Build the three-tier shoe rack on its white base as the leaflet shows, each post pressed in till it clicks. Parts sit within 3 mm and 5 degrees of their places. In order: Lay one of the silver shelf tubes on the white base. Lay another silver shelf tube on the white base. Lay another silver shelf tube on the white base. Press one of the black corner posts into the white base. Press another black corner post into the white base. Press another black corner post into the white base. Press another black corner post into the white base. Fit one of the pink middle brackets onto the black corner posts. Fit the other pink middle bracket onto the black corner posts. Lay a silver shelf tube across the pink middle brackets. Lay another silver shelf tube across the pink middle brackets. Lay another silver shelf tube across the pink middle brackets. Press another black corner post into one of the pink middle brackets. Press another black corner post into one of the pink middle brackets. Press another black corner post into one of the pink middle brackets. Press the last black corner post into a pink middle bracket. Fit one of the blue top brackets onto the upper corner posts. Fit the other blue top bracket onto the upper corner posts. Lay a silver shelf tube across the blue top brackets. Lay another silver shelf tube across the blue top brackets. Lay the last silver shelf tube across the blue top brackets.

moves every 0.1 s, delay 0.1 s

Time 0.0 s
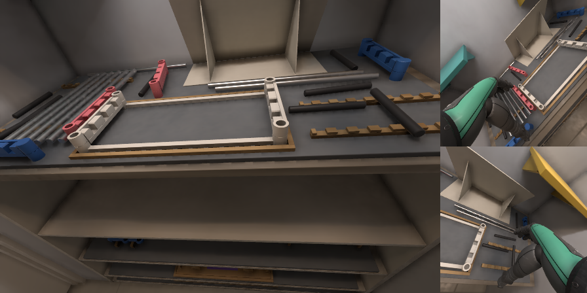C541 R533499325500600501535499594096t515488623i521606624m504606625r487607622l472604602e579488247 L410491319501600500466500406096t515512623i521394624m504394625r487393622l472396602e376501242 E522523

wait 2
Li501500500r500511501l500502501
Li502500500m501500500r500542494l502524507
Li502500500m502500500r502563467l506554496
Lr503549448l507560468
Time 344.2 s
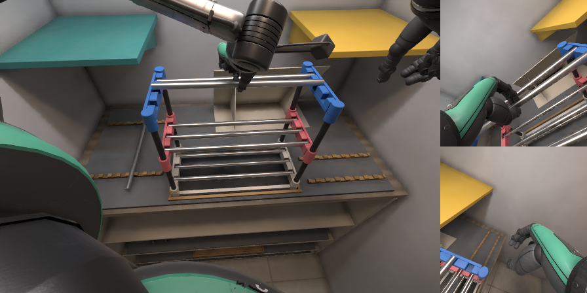C549 R571540327502596526600497504027t515526624i523567625m506568625r490540566l479539560e596490247 L507562354494596528506528404011t516466624i523440625m507440626r490457556l478458551e429498318 E526549

L499506499500500497500e496507502
L498504500
L499502500
L500500500500500499500
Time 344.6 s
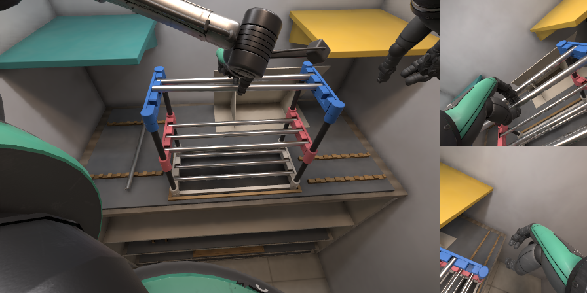C549 R571540327502597526600497504027t515526624i523567625m506568625r490540566l479539560e597490247 L507564354497596528507528404011t515466624i523440625m507440626r490457556l478458551e428500318 E526549

hold
hold
hold
hold
R500489500497497499500 L500502500t501493498i500504499m499504498
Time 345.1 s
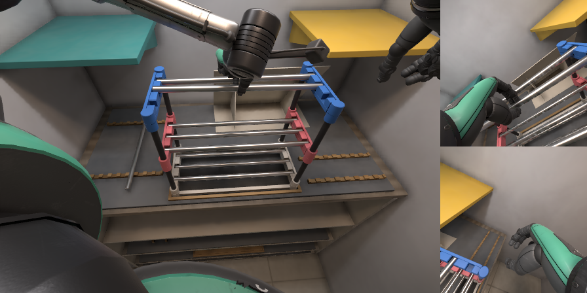C549 R571540327502596526600497504027t515526624i523567625m506568625r490540566l479539560e597490247 L507564354498596528507528404011t515466624i523440625m507440626r490457556l478458551e428500318 E526549

R500477501494494498500 L500504500t500499500i500501500m500501500
R499466501492490496500e489485497 Lt500501500i500499500m500499500
R499461501490488495500e483478495 L499498499t500501500i500498500m500498500
R499456501489488494500e480476494 L500482496t500501500i500497500m500498500
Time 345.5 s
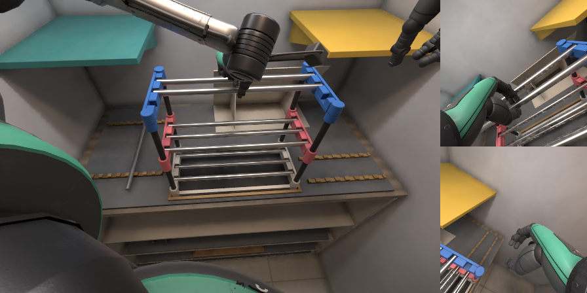C549 R571530327503598518599494515027t515526624i523567625m506568625r490540566l479539560e594487246 L507565354498596528507528404014t515468625i524439626m507439626r490457556l478458551e428501319 E526549

R499454501490489495500e477476494 L500465493500501501500t500502500i500497500m500497500
R499458501492490496500e480481495 L499451490499503501500t500506500i500495500m500493500r500501504l500501503
R499466501494492497500e485488498 L496447490498505502500r500501503
R500481500496495498500 L481452496496508504500i500497500m500497500r500502506l501502506
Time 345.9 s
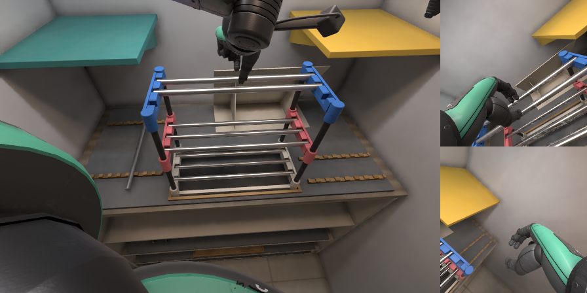C549 R571513327508600505595491530027t515526624i523567625m506568625r490540566l479539560e586478244 L507550351498596527504528404023t515472625i524434626m507433626r490458558l478459552e425497316 E526549

L465463504495510507500r500501504l500501504
L452476511494512508500l500500503
L447486513494512509500r500500502l500500502e449528481
L444494514494512509500r500500502e454535481
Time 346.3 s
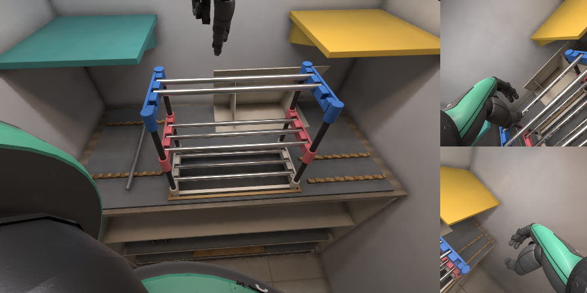C549 R571510327509600503594490533027t515526624i523567625m506568625r490540566l479539560e584477244 L495537352494597523490522403027t515474625i524432626m507432626r490459562l478460557e410498308 E526549

L444498514494512509500r500500502e459538480
L445506510494512508500r500500502l500500501
L446514505494512506500
L449523498494512505500r500501501
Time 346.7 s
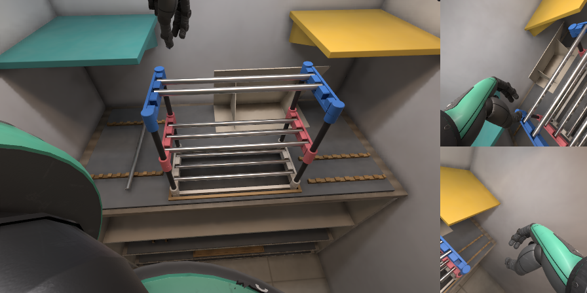C549 R571510327509600503594490533027t515526624i523567625m506568625r490540566l479539560e584477244 L469537357486598515470511405027t515474625i524432626m507432626r490459565l478460559e393513299 E526549

L451529494494511503500l501501501
L456534489494510502500
L460538486494509501500
L464542482494509500500e490548458
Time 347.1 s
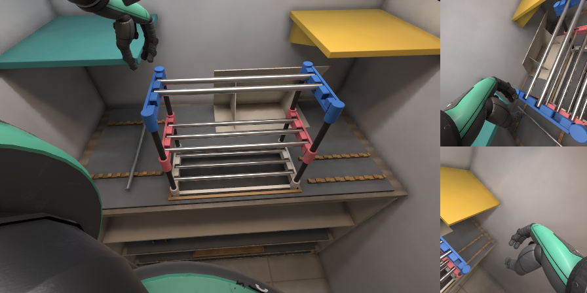C549 R571510327509600503594490533027t515526624i523567625m506568625r490540566l479539560e585477244 L450549353485598510456502410027t515474625i524432626m507432626r490460566l479461560e383534286 E526549

L466543481494508499500
L469544479494507499500
L471545478494507498500
L473546477494507497500
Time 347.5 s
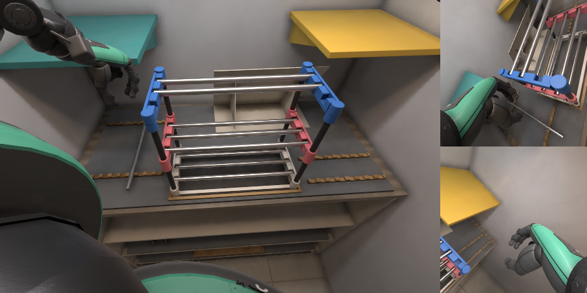C549 R571510327509600503594490533027t515526624i523567625m506568625r490540566l479539560e584477244 L437567345487599504446496416027t515474625i524432626m507432626r490460566l479461560e380553268 E526549

R500499500 L475546477495506497500
L476547478495506498500e509518454
L476548479495507498500e511514459
L476549481494508498500e516520467
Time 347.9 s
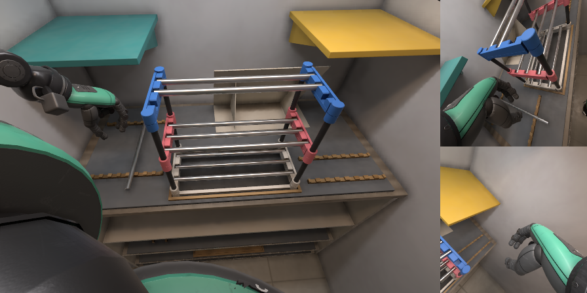C549 R571510327509600503594490533027t515526624i523567625m506568625r490540566l479539560e584477244 L426586335491600498439493421027t515474625i524432626m507432626r490460566l479461560e384565249 E526549

L476550484494508498500e517519476
L478552489494510499500
L479552495494512500500
L481551506494515502500
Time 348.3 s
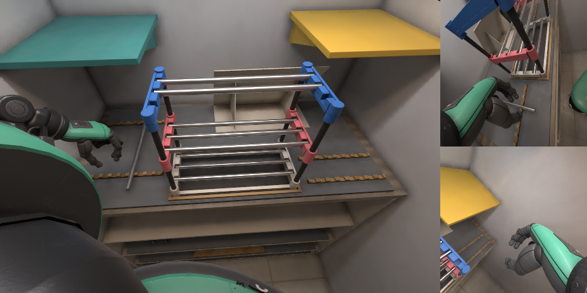C549 R571510327509600504594490533027t515526624i523567625m506568625r490540566l479539560e584477244 L418604329493599492431489429027t515474625i524432626m507432626r490460566l479461560e390572238 E526549

L485549518495516504500
L492541532496518506500
L498531542497518507500
L504519551499518508500
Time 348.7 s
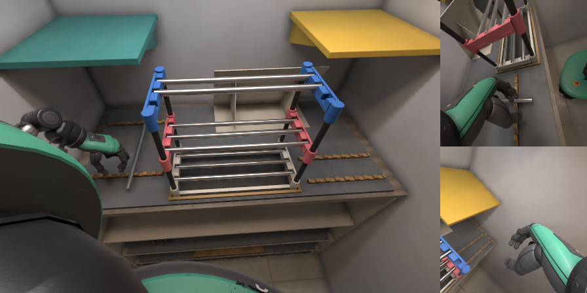C549 R571510327509600504594490533027t515526624i523567625m506568625r490540566l479539560e584477244 L411626337485598486416480450027t515474625i524432626m507432626r490460566l479461560e388571250 E526549

L508512554500517508500
L509507552500515507500
L508505547501513507500
L507505544501512506500
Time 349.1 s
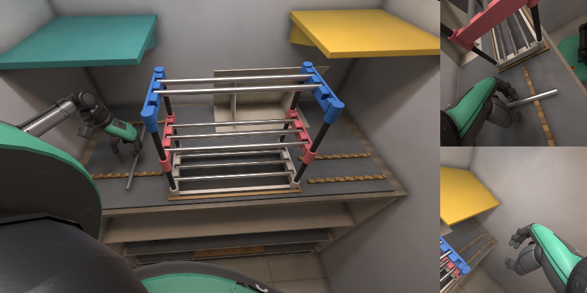C549 R571510327509600504594490533027t515526624i523567625m506568625r490540566l479539560e584477244 L413631355473596488410471469027t515474625i524432626m507432626r490460566l479461560e388565277 E526549

L507506543501512506500e535513542
L508507543500512506500e545519541
L507512536500510505500e543515535
L505516526500508503500
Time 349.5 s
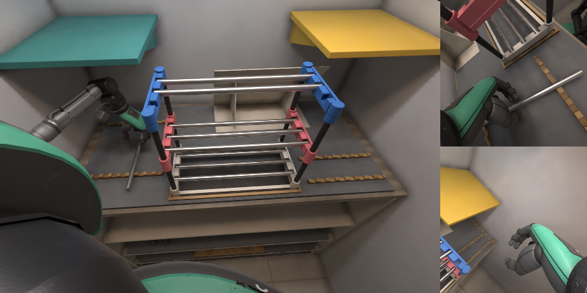C549 R571510327509600504594490533027t515526624i523567625m506568625r490540566l479539560e584476244 L415635375462592493409462486027t515474625i524432626m507432626r490460566l479461560e401568296 E526549

L502514514501505502500
hold
hold
hold
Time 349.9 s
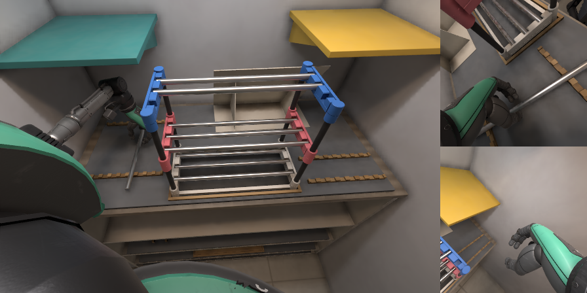C549 R571510327509600503594490533027t515526624i523567625m506568625r490540566l479539560e584476244 L415639380460591496409460492027t515474625i524432626m507432626r490460566l479461560e410569303 E526549

hold
hold
hold
R501500501
